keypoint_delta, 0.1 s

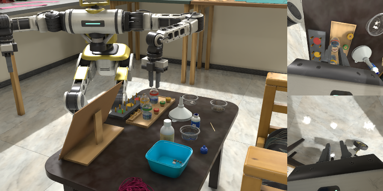R -613 413 1292, -1 100 0, -45 0 90, 30. L 45 487 1261, 0 100 0, 85 0 -53, 22. Base. Camera 586, 0 39 92, 100 1 0

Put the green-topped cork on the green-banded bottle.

L500493499501499501501499501 B500500500
